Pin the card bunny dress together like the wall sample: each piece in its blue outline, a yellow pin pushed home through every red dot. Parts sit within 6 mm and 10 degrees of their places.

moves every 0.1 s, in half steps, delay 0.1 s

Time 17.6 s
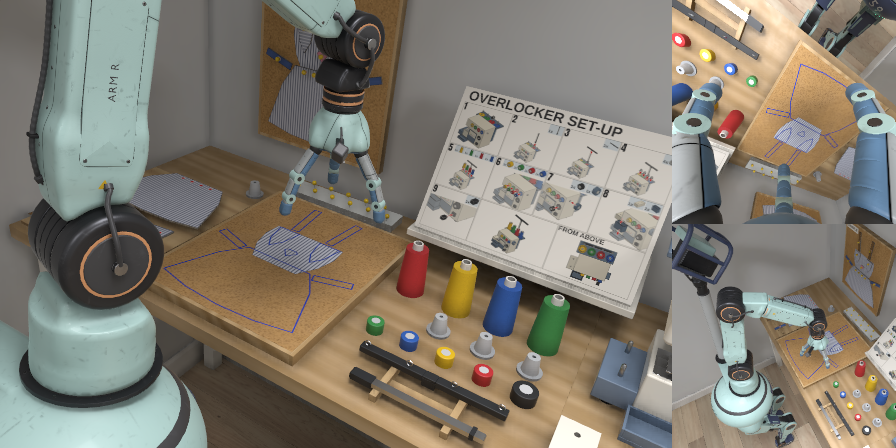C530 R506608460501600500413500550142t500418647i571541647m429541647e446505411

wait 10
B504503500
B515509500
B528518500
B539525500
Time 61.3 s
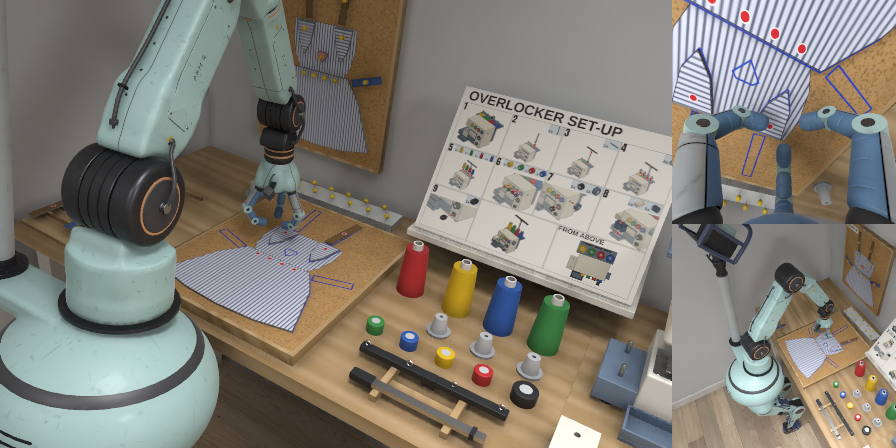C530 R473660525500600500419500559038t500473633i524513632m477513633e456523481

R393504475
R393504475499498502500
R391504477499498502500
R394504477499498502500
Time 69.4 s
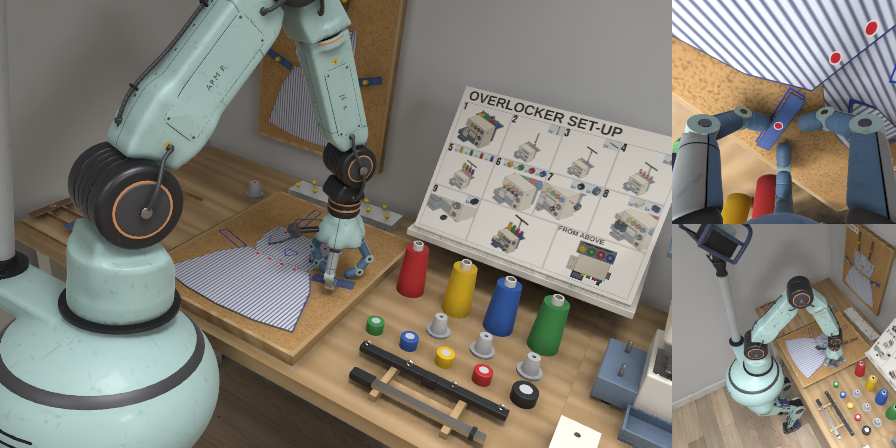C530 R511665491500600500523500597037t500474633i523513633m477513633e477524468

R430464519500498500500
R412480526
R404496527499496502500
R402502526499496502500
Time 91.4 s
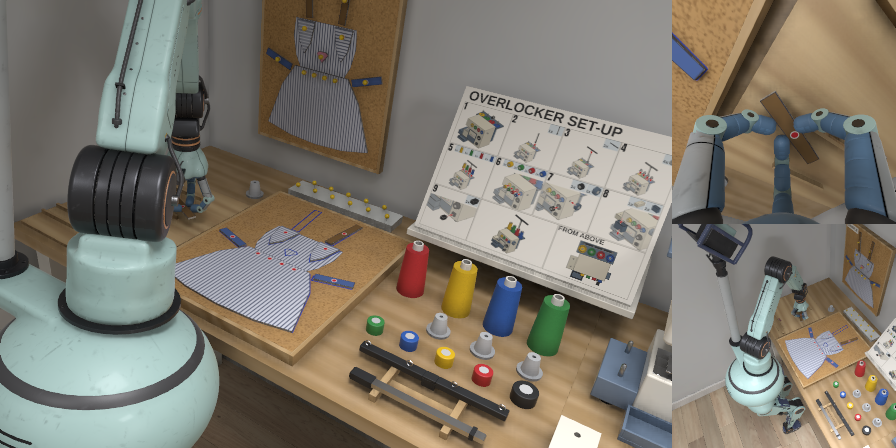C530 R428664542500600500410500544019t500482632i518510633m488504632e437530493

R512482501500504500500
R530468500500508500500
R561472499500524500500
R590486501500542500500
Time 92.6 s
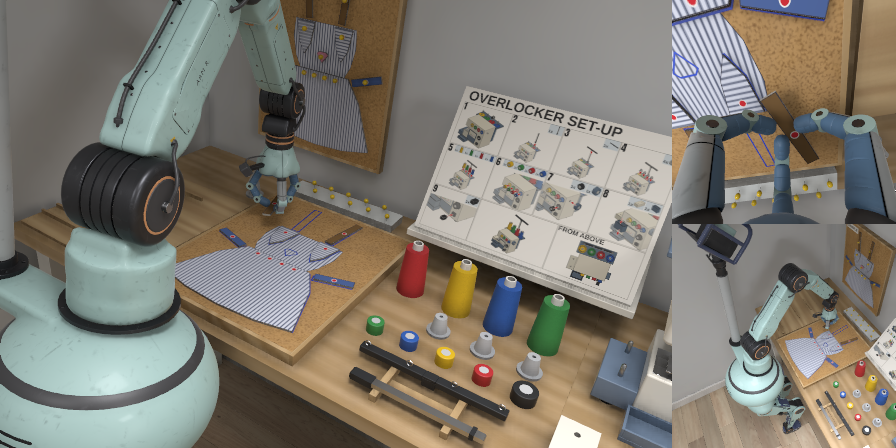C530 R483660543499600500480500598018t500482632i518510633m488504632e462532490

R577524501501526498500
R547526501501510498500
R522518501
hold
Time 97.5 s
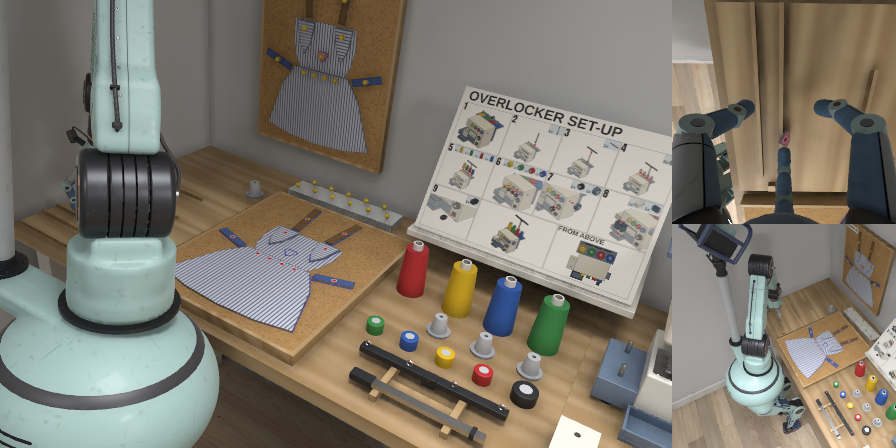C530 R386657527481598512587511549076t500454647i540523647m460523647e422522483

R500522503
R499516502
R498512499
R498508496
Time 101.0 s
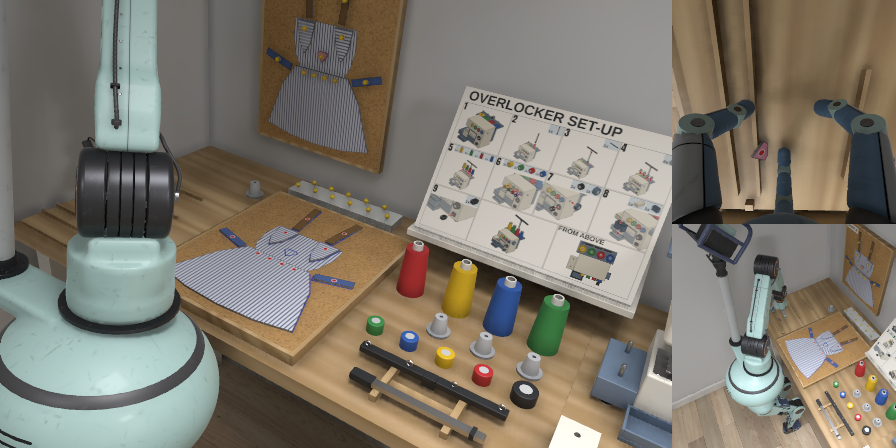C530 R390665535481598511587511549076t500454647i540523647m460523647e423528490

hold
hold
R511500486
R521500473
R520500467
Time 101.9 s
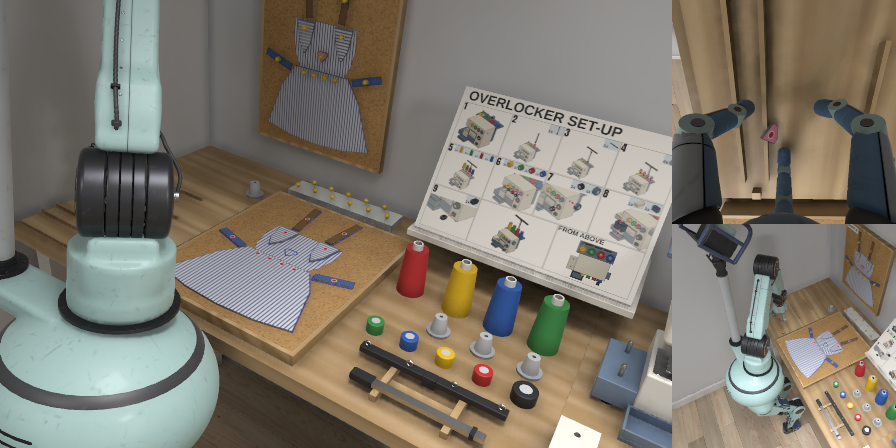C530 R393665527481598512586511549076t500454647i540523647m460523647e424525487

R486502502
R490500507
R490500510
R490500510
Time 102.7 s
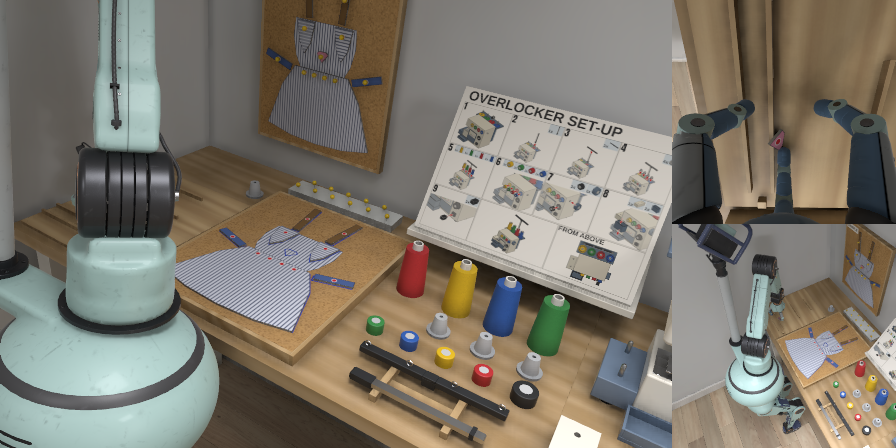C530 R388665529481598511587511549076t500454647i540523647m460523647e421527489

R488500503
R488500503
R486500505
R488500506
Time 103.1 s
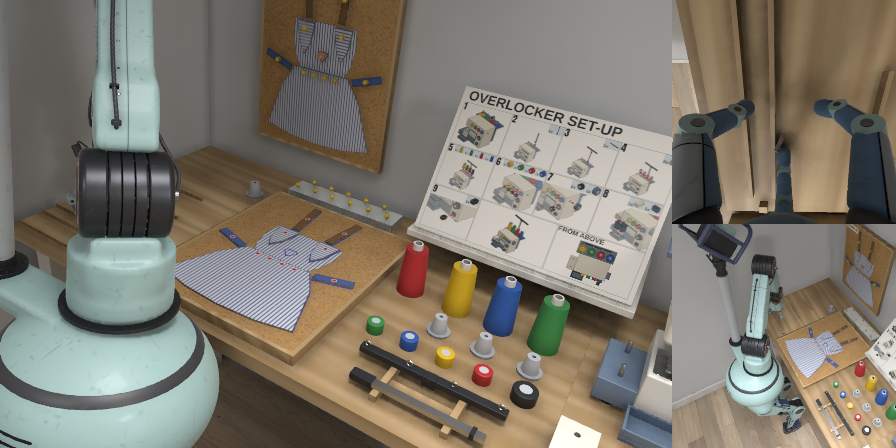C530 R385665530481598511586511549076t500454647i540523647m460523647e420528489

R487500507
R487500507
R488500506m500499500
R490500507
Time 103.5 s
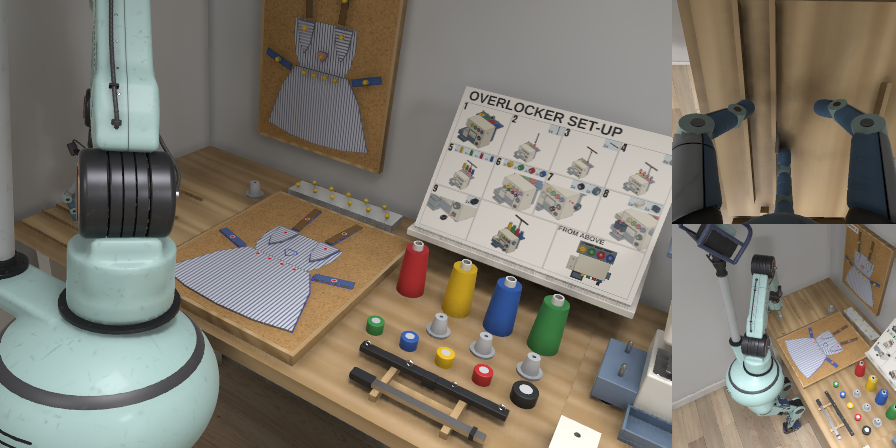C530 R383665532481598511586511549076t500454647i540523647m460524647e418528490

R490500507
hold
hold
hold
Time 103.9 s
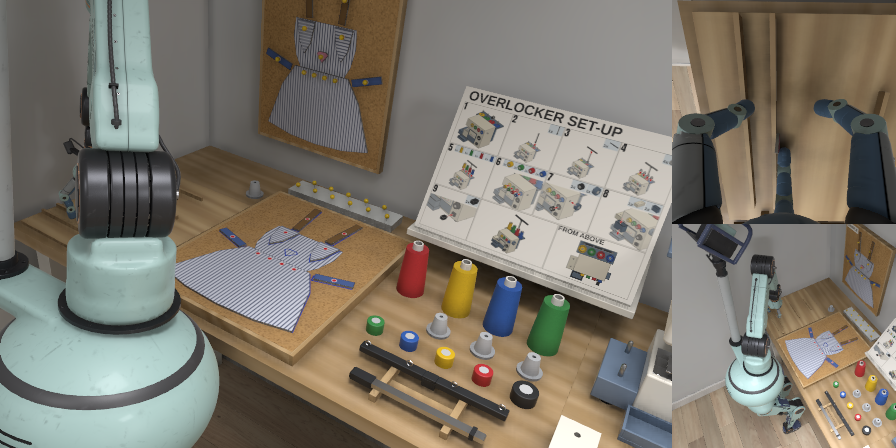C530 R381665533481598511586511549076t500454647i540523647m460523647e418529490

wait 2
R500500503
R505496506m500498500
R507490508m500499500
R508476503500502500500
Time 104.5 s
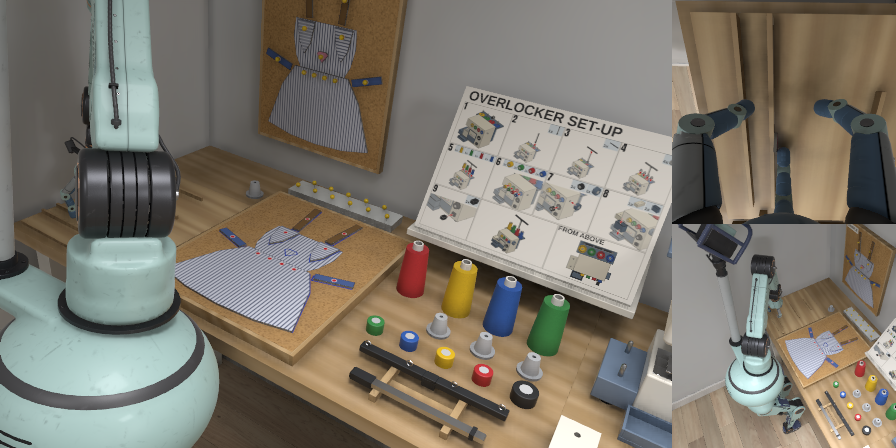C530 R382664534481598511586511549076t500454647i540523647m460522647e418528490

R505464496498504499500t500506495i495497495m506498495
R505474491495512496500t500510491i490494488m511495488
R506492489492520494500t500512487i489493487m512494487
R506504489489528491500t500512490i490494490m510494490
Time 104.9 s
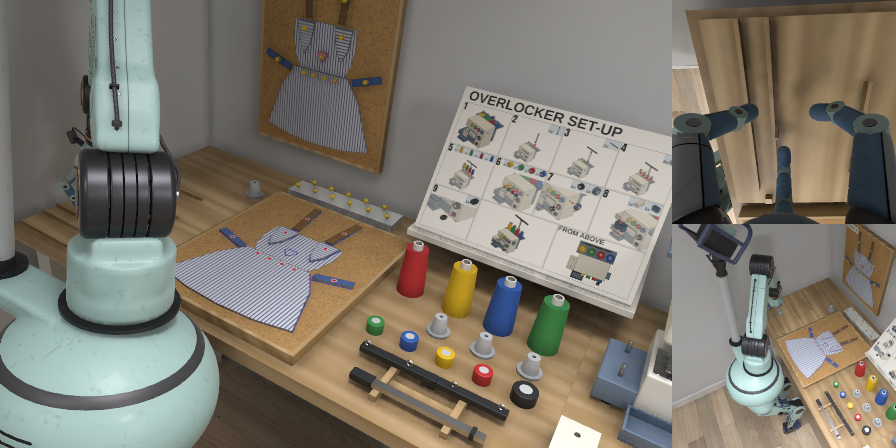C530 R383659532485598510591510541055t500464639i530518637m470517637e419525486

R507506488489530491500t500509494i490494496m509494496
R508508486489530491500t500505498i491495499m508495499
R507508485492530491500i495497499m505497499
R507508485493530490500t500502500i496498500m504498500
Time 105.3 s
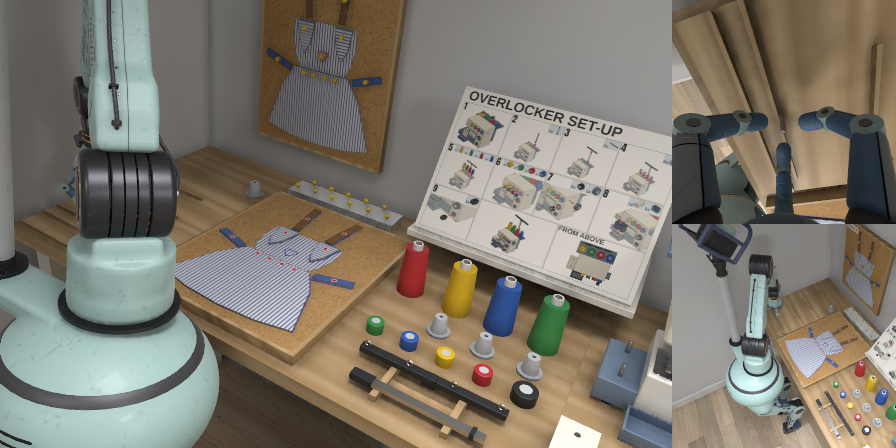C530 R385661529492600505598507518034t500473633i521512633m479512633e418526487

R507506485493528490500t500505500m502499500
R506506489493524492500t500500499i496498499m504498499
R505506491495520494500t500500498i495497497m505497497
R501502496496512495500t500501499i499499499m501500499
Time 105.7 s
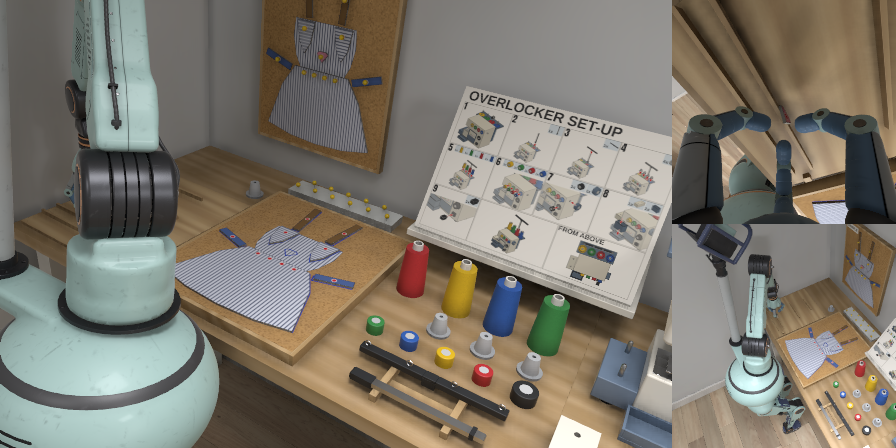C530 R387663526499600501600501499028t500474632i517510632m483510632e416527487

Rt500504499i498498498m502499498
R500500500t500504501i503502501m497502501
Rt500502501
Rm497502502
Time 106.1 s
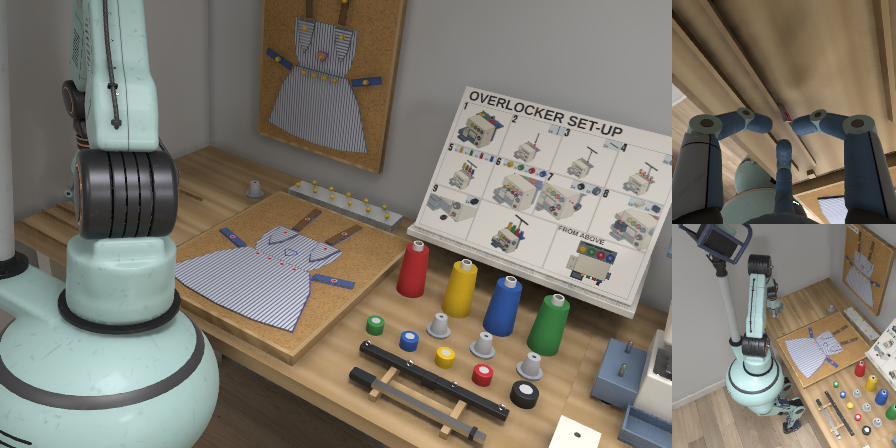C530 R387663526500600500600500498026t500478632i518510632m482510631e415527488

hold
R500502500
R499516502
R499530502
R499532502
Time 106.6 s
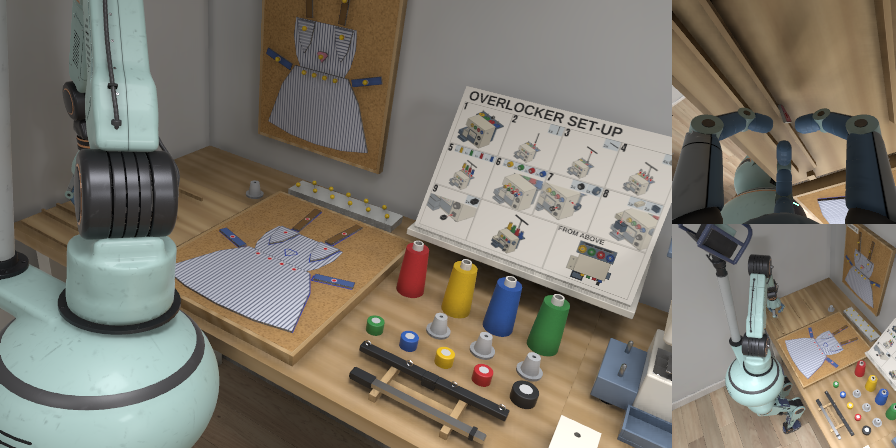C530 R386665526500600500600500498028t500478633i519511632m481511633e414529490

R498526499
R498514499
R500504500
hold
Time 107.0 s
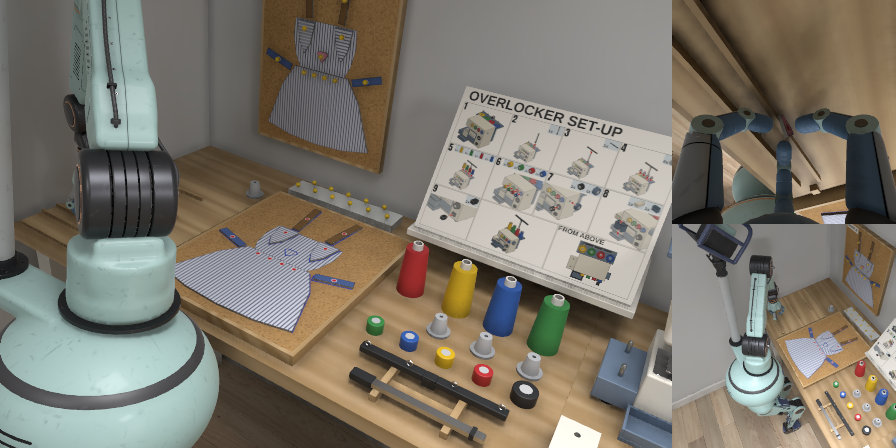C530 R386669526500600500600500498028t500478633i519511632m481511633e413532492

Rt500506500i496498501m504497500
hold
Ri496498500m504497500
Rt500504500i495497500m505498500
Rt500503500m505498500
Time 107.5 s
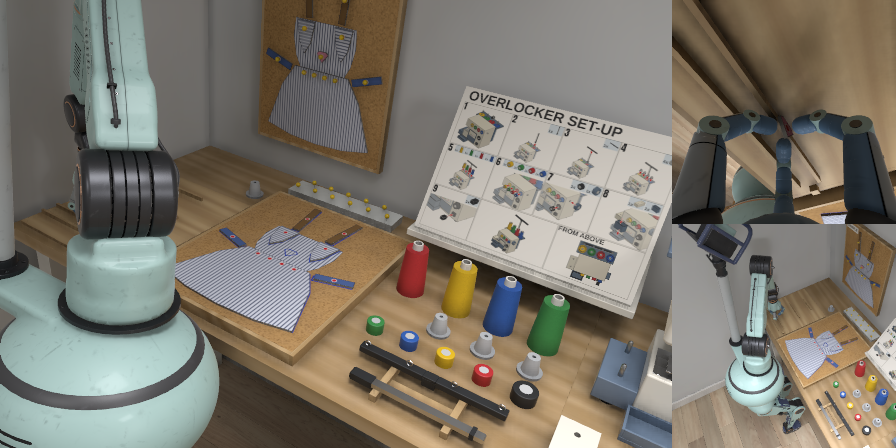C530 R386669526500600500600500498018t500484633i515509633m485509633e413532492

Rt500504500i496497500m505498500
Rt500504500i495497500m504497500
Rt500504500m504497500
Rt500504500i495497500m504497500
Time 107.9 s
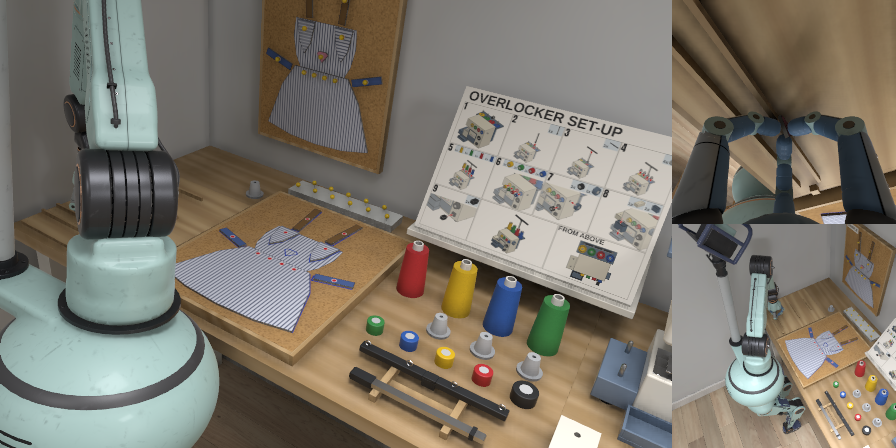C530 R386669526500600500600500498008t500488633i510506633m490506633e413532492

Rt500500499i499499499m501500499
Rt500502498i496497496m503499497
Rt500503497i495497495m504498496
hold
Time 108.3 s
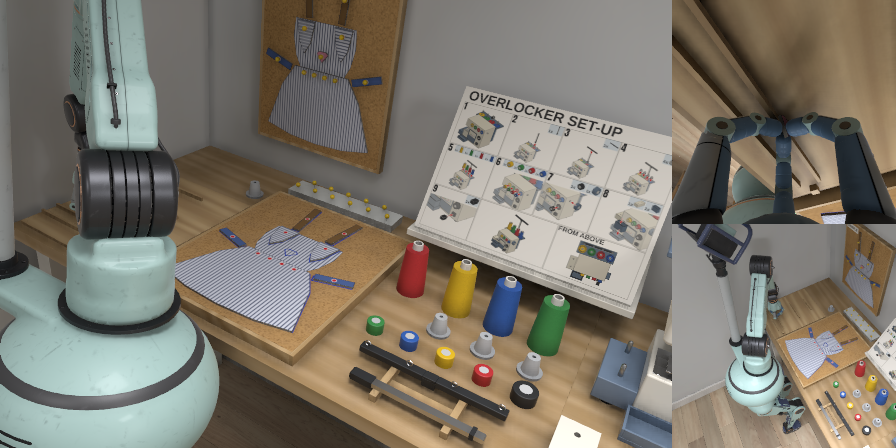C530 R386669526500600500600500498005t500489632i509505633m491505632e413532492

Rm504499498
hold
hold
R504496505503500500500
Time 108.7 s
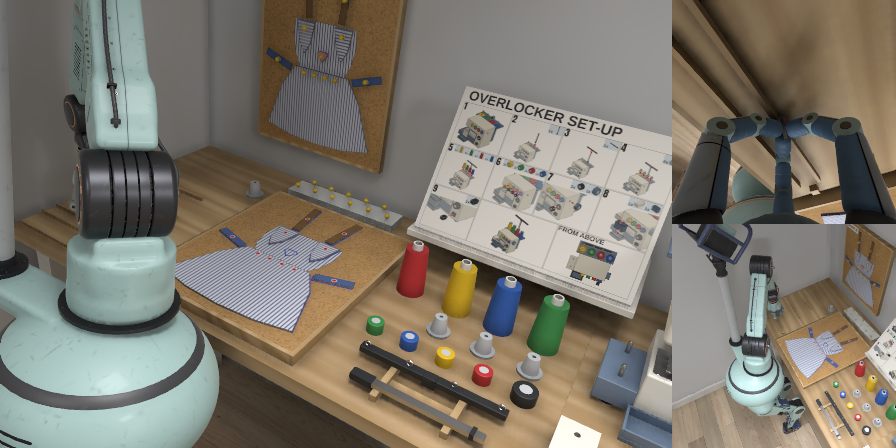C530 R386669526500600500600500498004t500489632i509505632m491504632e413532492

R509494512505500496500
R511494519509500495500
R513498523513500493500
R514500524515500491500
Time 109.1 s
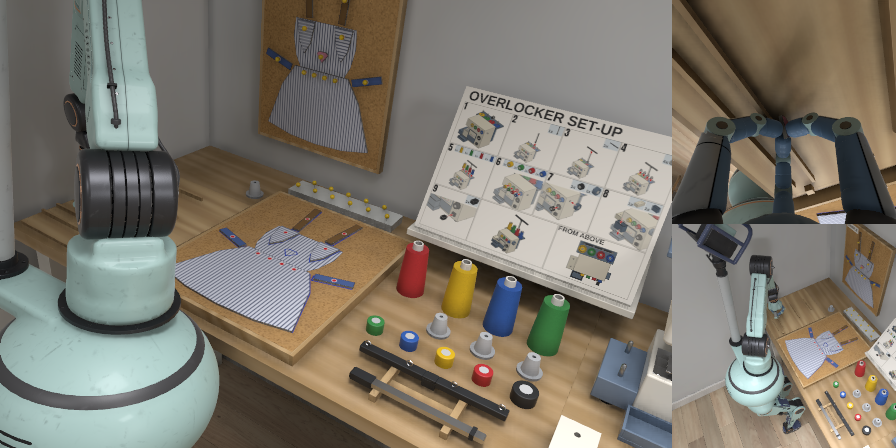C530 R388668530503600505600497498004t500490632i509505632m491504632e413531491

R514500524515500491500
R515500527515500491500
R514500524515500491500i496496497m503501499
R511504519512500494500
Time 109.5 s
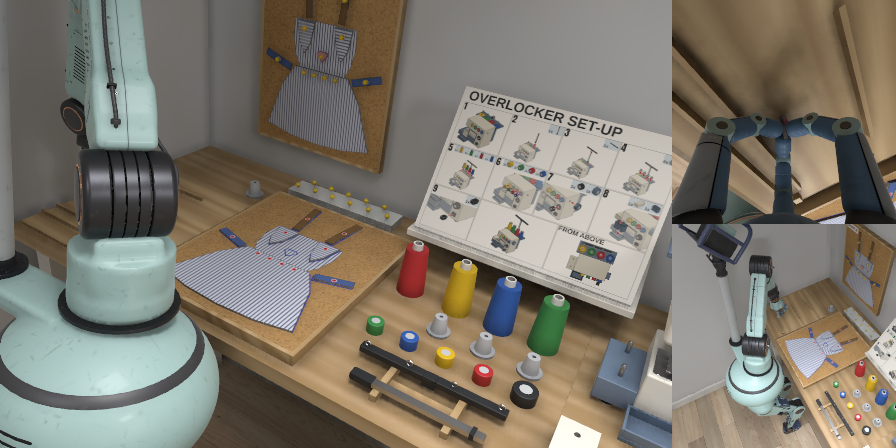C530 R392669535510598516600491497004t500490632i509505632m491504632e413532491

R507508510508500496500
R504506505
R502502501501500498500
hold
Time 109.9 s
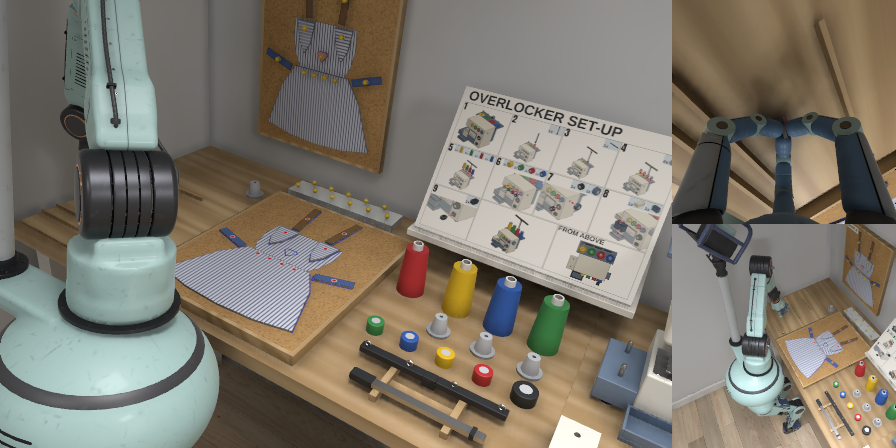C530 R393670538512597521599489496004t500490632i510505632m492504632e412532492

hold
hold
R498500499
R498500496t500502499i496498498
R498500493t500501500i499499500m501500500
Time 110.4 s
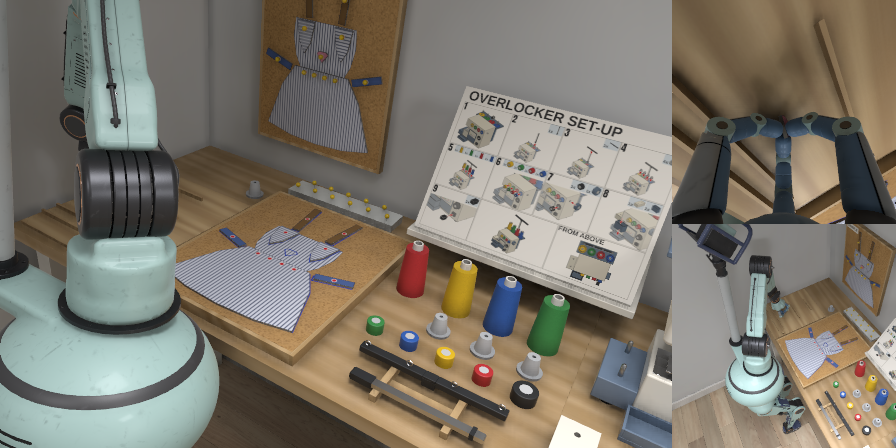C530 R393670537512597521599488496004t500490632i510505633m492504632e412532492

R496500492t500499500i501500500m499501500
R495500491t500496500i503501500m497502500
R493500490t500494500i504502500m495503500
R495498491t500488500i510506499m489507500
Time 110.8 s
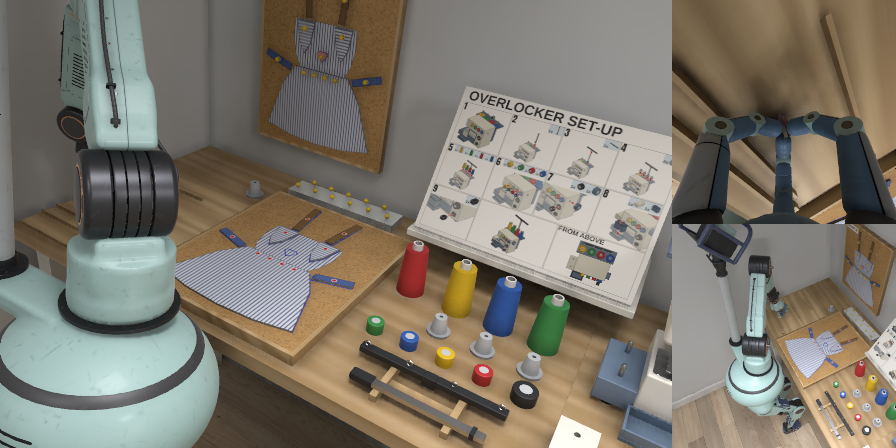C530 R392670535512597521599488496010t500486632i512506633m489506632e411532491

R495498494
R496500495t500494500i506504499
R498498496i502502500
R500492500496500502500
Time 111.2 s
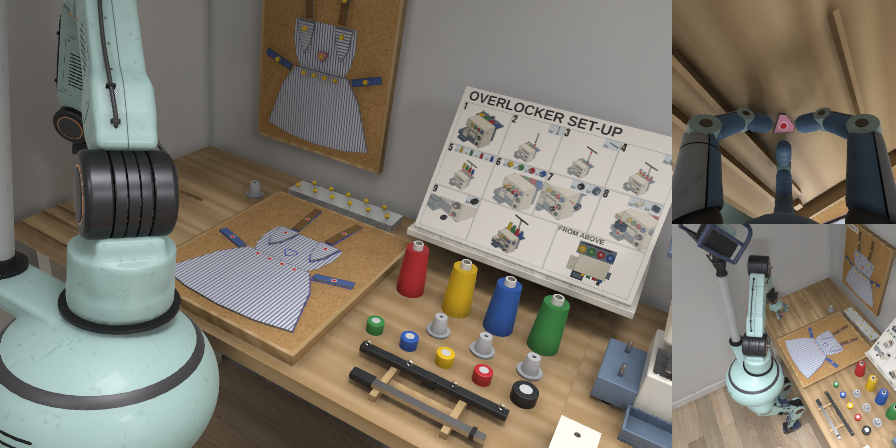C530 R391669534512597521599488496030t500477632i520511632m480511632e411531490

R504486505492500504500
R507488510483500509500
R507492510475500516500
R504496511476500514500
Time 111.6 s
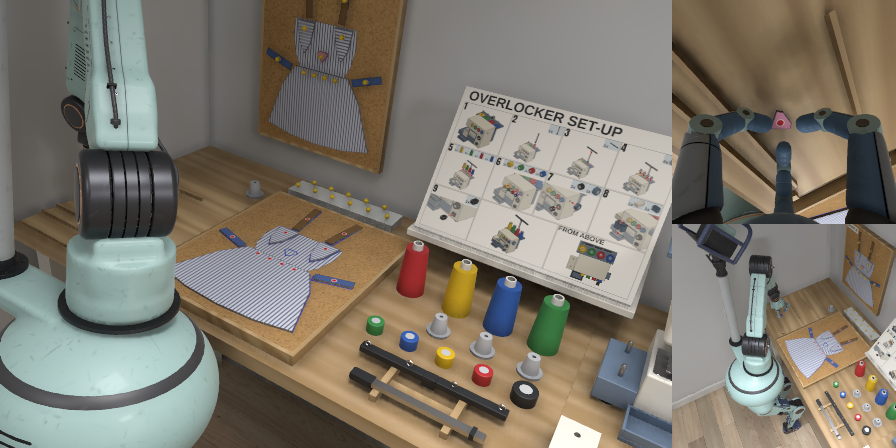C530 R392667535506599509600495497030t500477632i520512632m480512632e415531491

R504498508480500513500
R500500503
hold
hold
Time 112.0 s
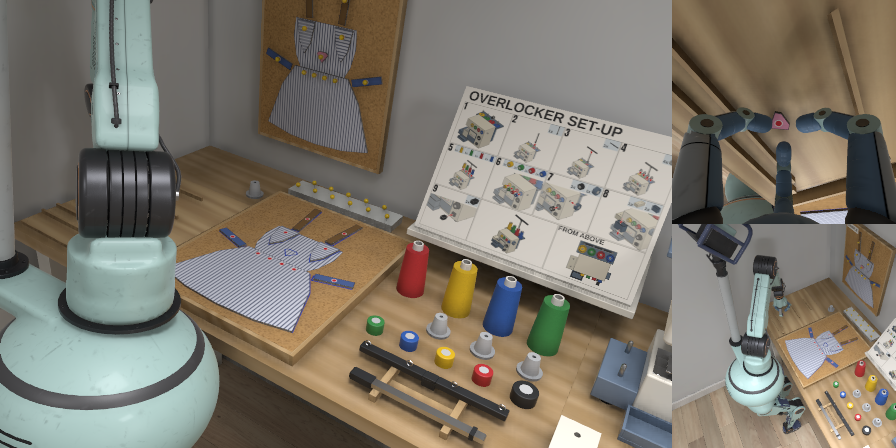C530 R392667536500600500600500498030t500477632i520512632m480512632e418532493

hold
hold
R500510497499496502500
R496522495499494502500
R496526495500494500500
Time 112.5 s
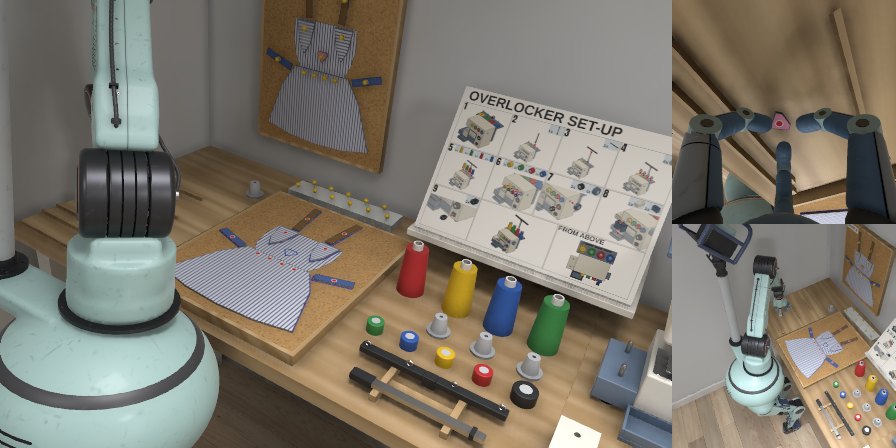C530 R392668536500600500600500499030t500477632i520512632m480512632e417534495

R498522493
R499512494500498500500
hold
hold
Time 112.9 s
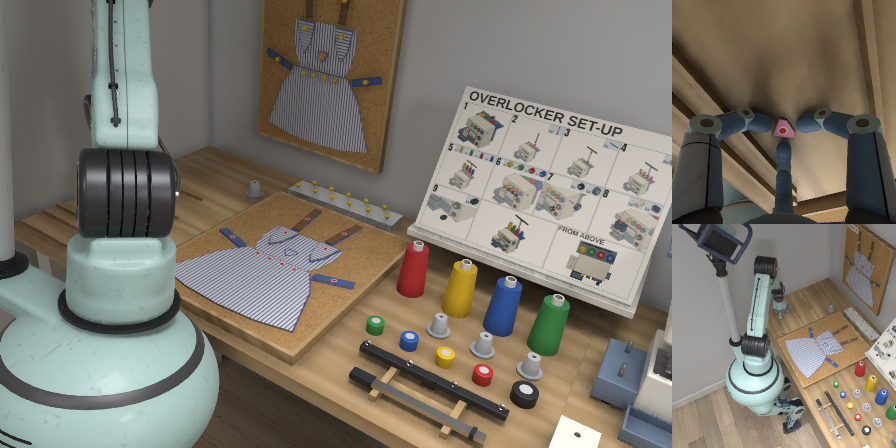C530 R392672534500600500600500502030t500477632i520512632m480512632e416535496

Rt500506500i496498500m504498500
hold
hold
Rt500503500i496498500m504498500
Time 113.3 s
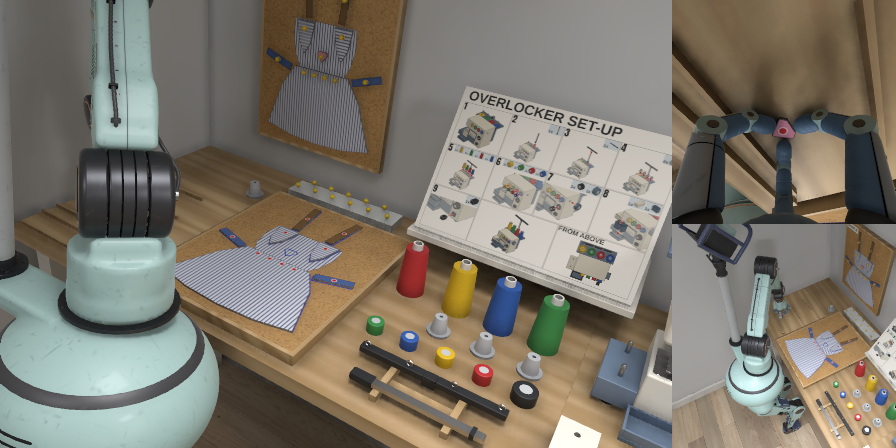C530 R392672534500600500600500502022t500483632i517510632m483510632e416535496

Rt500503500i496498500m504498500
Rt500503500i496498500
Rt500504500i496497500m504498500
R500502500t500499500i499499500m501500500
